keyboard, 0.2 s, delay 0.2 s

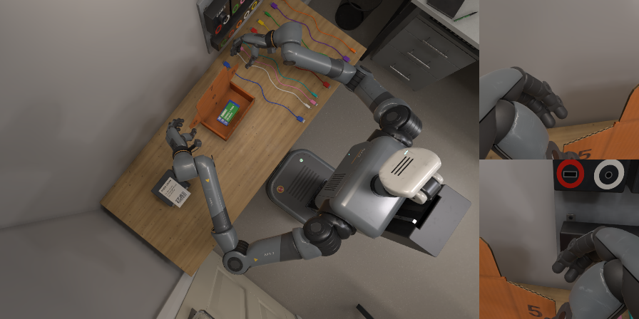R 8 1042 479, -44 79 -42, -71 -2 70, 57, tips 17 10 124, 27 83 125, 6 83 125, -16 84 121. L -199 1041 208, 31 79 53, 86 0 -51, 40, tips 17 -19 123, 26 -75 125, 6 -75 124, -15 -76 121. Base. Camera 2068, 0 100 8, 100 0 0

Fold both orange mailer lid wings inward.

R> a6 f16 s5 L> d4 f16 w6
